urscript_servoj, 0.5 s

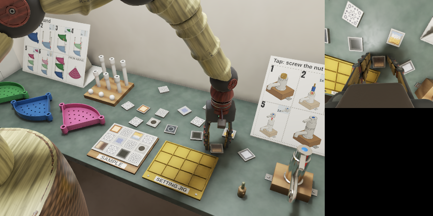R joints 55 55 25 69 0 31 -55, 413 -546 25, 0 0 -100, -1 -100 0, 56. Torso joints 429. Camera -285 -439 773, 76 9 -64, 7 -100 -6
servoj([0.9611, 0.9605, 0.4316, 1.2002, 0.0015, 0.5495, -0.9563])
rq_move(147)
set_torso([0.429])

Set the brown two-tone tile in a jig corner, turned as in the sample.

servoj([0.9606, 0.9632, 0.4312, 1.1981, 0.0015, 0.5488, -0.9557])
rq_move(178)
